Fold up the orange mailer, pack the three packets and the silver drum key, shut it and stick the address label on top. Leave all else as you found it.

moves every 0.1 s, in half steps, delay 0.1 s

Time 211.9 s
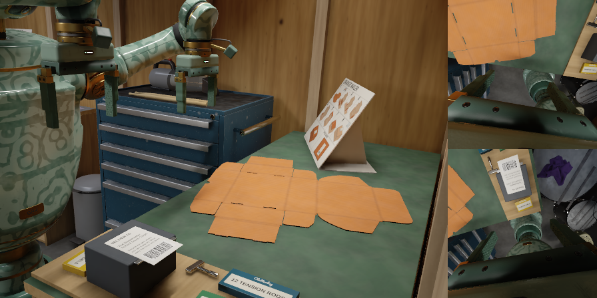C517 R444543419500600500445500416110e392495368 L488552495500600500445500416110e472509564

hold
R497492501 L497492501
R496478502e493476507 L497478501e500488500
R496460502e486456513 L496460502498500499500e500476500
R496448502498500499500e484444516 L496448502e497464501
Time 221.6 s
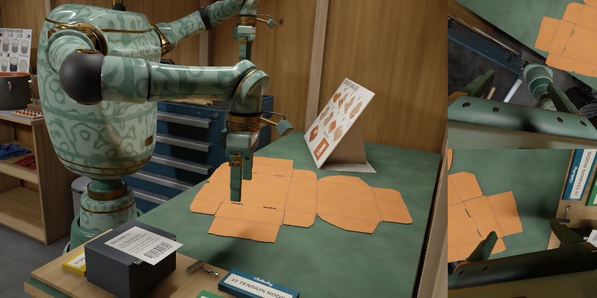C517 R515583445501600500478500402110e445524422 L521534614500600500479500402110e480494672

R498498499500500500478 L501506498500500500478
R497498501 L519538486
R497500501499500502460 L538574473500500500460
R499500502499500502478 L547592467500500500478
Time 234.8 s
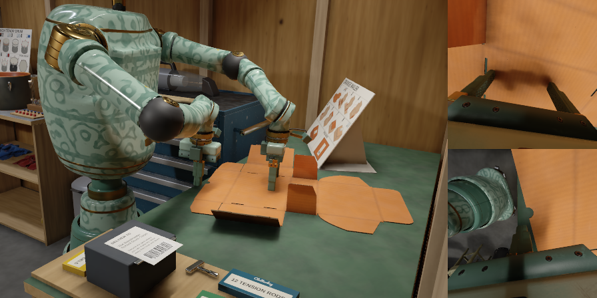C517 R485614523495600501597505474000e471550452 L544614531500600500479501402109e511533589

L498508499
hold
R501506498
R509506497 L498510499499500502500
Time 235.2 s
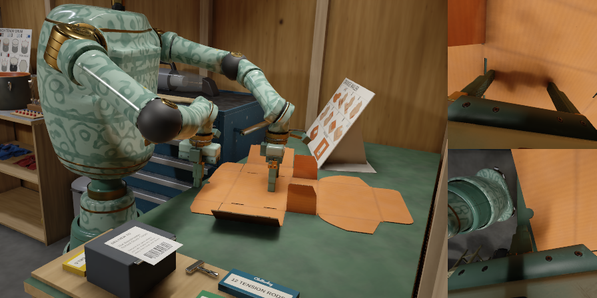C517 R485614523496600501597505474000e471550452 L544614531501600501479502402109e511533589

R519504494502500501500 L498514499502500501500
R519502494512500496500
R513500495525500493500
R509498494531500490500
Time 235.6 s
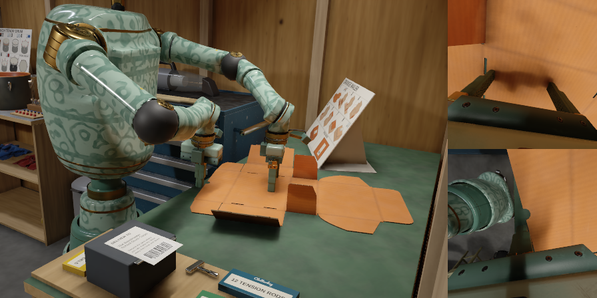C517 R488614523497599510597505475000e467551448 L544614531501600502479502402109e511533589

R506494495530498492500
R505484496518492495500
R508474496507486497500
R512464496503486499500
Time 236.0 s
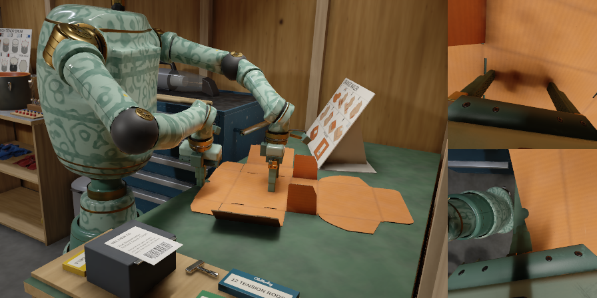C517 R488610522499597524598505483000e461552442 L544614531501600501479502402109e511533589

R518460495501490498500
R525458495
R531458494
R536460493
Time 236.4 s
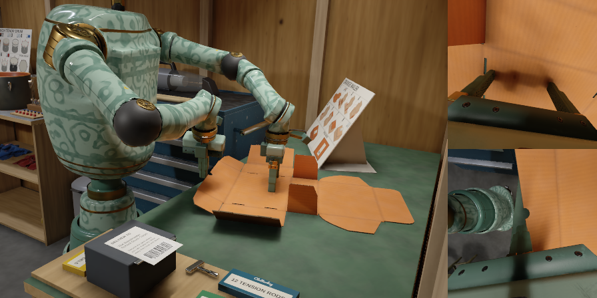C517 R491603521498597525599506486000e463547441 L544614531501600501480502402109e511533589

R539466493
R542472492
R543478491
R539490486495504497500
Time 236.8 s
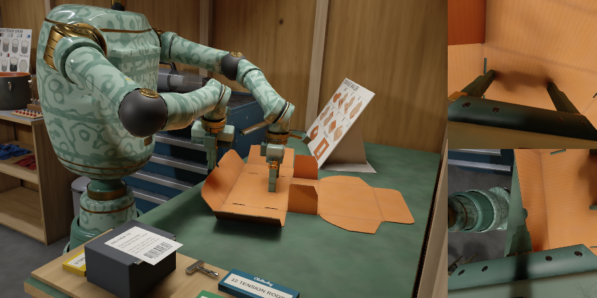C517 R498597520498597524599505486000e466542441 L544614531501600501480502402109e511533589

R530502477488508496500
R535506461483510496500
R543508445485508494500
R547512440488504496500
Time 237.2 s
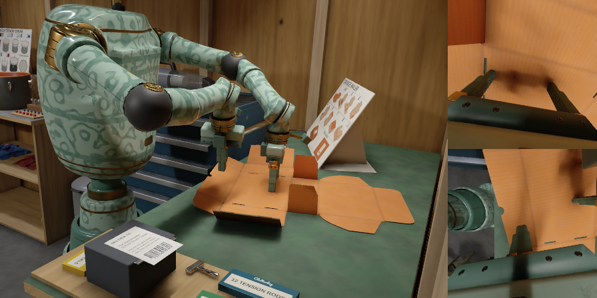C517 R506598512502599515598501480000e467540441 L544614531501600501480502402109e511533589

R545518441490500500500
R544524455489500502500
R538526473490500500500
R522518489
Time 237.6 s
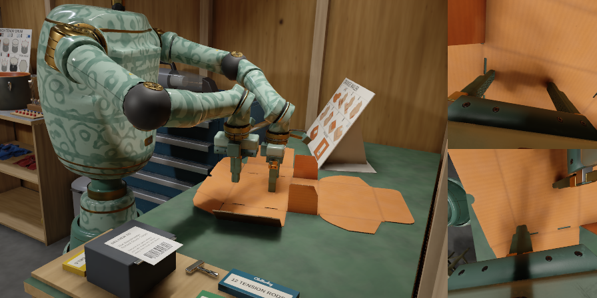C517 R515603503502600507598500480000e468540442 L544614531501600501480502402109e511533589

hold
R501500498
hold
hold
hold
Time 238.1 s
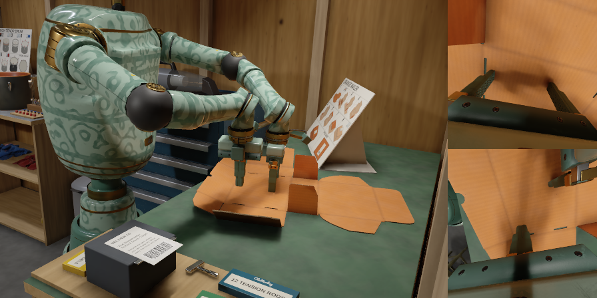C517 R516604502502600507598499480000e468541443 L544614531501600501480502402109e511533589

R503502499
hold
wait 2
R466496525498502503500
R429492550495504507500
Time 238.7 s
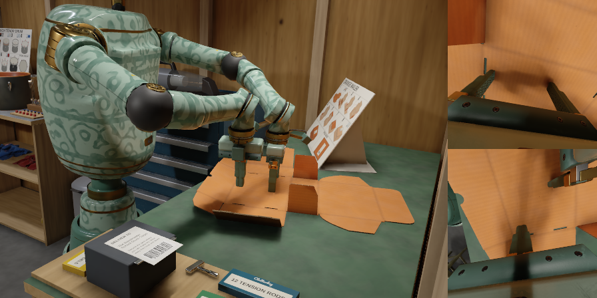C517 R515604502502600507598499480000e468541443 L544614531501600501480502402109e511533589

R409490561495504507500
R409490561495504507500e515500517
R408490563495504507500
R413498559495504507500
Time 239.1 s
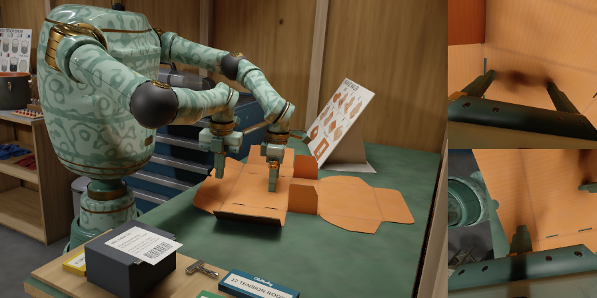C517 R497602515498600503597502477000e471540447 L544614531501600501480502402109e511533589

R439534543497504505500
R463568525
R486570510501500503500
R499550502
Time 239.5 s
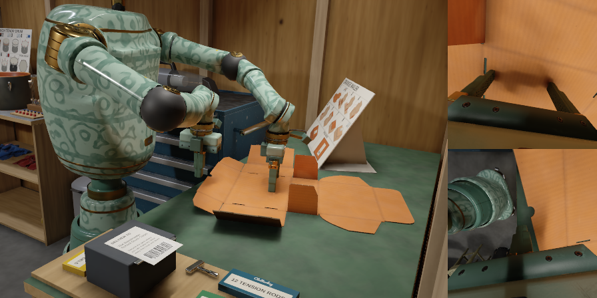C517 R485610523496600501597505474000e472547452 L544614531501600501480502402109e511533589

R504526498
R501508498500500500500
hold
hold
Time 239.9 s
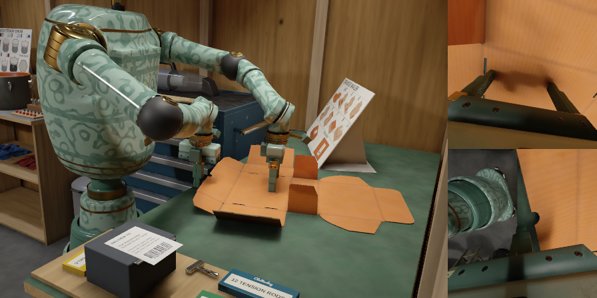C517 R485614523496600501597505475000e472548452 L544614531501600501480502402109e511533589

R531506490
R556504483502498501500
R550502484512498496500
R528502491524500490500
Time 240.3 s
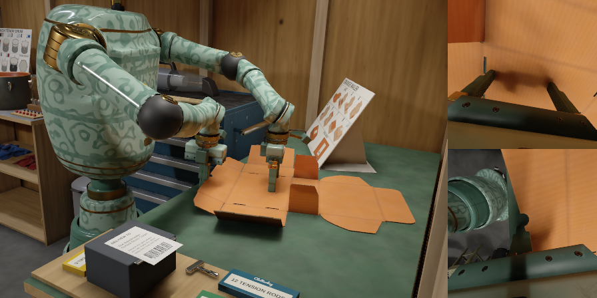C517 R491614521495600505597507476000e470548450 L544614531501600501479502402109e511533589

R501500498497500501500 L503502499500500500500
hold
R501502503
hold
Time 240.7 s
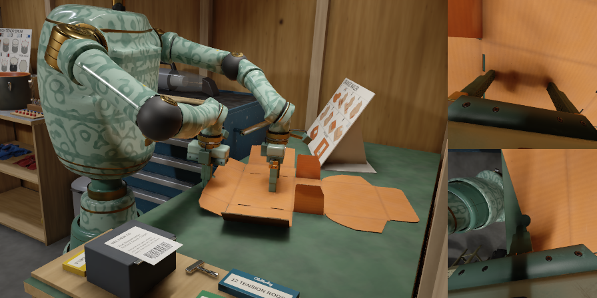C517 R492614521494600503597507476000e471548451 L544614531502600501480502402109e511533589

hold
R498500499498496489500 L507496500498496503500
R498500496493492478500 L514494500497492505500
R498500496491488474500 L514504500498492503500
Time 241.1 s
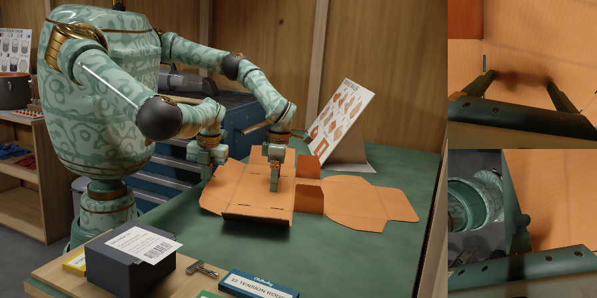C517 R491614520502600502598499479000e471548450 L546613531500600500482500402109e511533589

R498498496491490474500 L508516498
R501498498496494485500 L504518498
R508496498499498494500
R512490496
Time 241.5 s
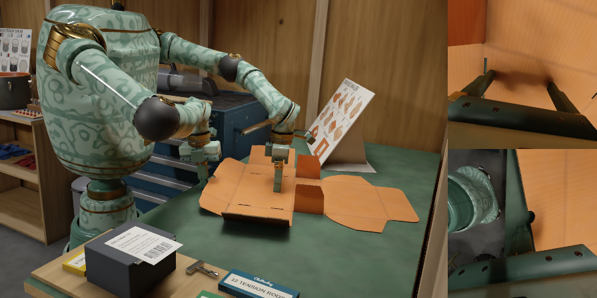C517 R491613520514599498598486484000e470548450 L547614531500600502485501401110e510534586

R511484498
R514478497
R517476497
R522472496
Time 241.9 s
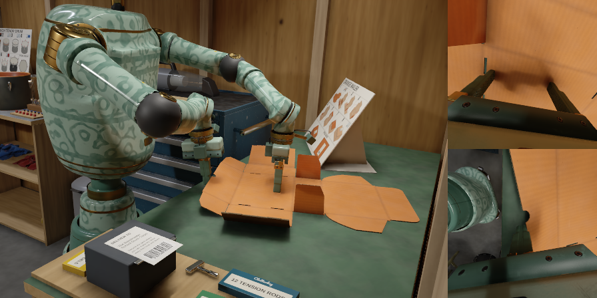C517 R494609519514599498598486484000e472545450 L547614531500600501485501401109e510534586

R526472494
R536470491505500503500
R541470487510500507500
R548470480516498509500
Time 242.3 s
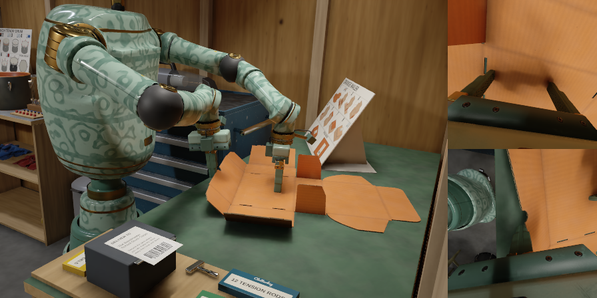C517 R499603518511599501598490483000e472541448 L547614531501600501485502401109e510534586

R553472473519498511500
R555480460516500511500
R551492450513500509500
R550504445504500505500
